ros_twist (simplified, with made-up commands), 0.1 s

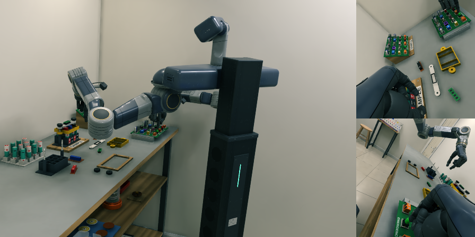R 491 -22 61, -25 27 -93, -46 81 36, 0, tips 21 45 80, 17 47 124, 6 43 75, -10 40 66, -22 38 60. L 407 411 168, -1 0 -100, -82 58 0, 11, tips 15 -28 124, 15 -65 125, 6 -43 74, -10 -40 66, -21 -39 59. Base. Camera -1182 1041 650, 79 -56 -26, -56 -82 9

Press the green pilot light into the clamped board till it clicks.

right_twist: {linear: {x: -0.003, y: 0.005, z: -0.019}, angular: {x: 0.00, y: 0.00, z: 0.00}}
right_gripper: {position: 0.000}
right_thumb: {thumb_x: 0.000, thumb_y: 0.000, thumb_z: 0.000}
right_index: {index_x: 0.000, index_y: 0.000, index_z: 0.000}
right_middle: {middle_x: 0.000, middle_y: 0.000, middle_z: 0.000}
right_ring: {ring_x: 0.000, ring_y: 0.000, ring_z: 0.000}
right_little: {little_x: 0.000, little_y: 0.000, little_z: 0.000}
left_twist: {linear: {x: 0.000, y: 0.000, z: 0.000}, angular: {x: 0.00, y: 0.00, z: 0.00}}
left_gripper: {position: 0.010}
left_thumb: {thumb_x: 0.000, thumb_y: 0.000, thumb_z: 0.000}
left_index: {index_x: 0.000, index_y: 0.000, index_z: 0.000}
left_middle: {middle_x: 0.000, middle_y: 0.000, middle_z: 0.000}
left_ring: {ring_x: 0.000, ring_y: 0.000, ring_z: 0.000}
left_little: {little_x: 0.000, little_y: 0.000, little_z: 0.000}
cmd_vel: {linear: {x: 0.000, y: 0.000}, angular: {z: 0.00}}
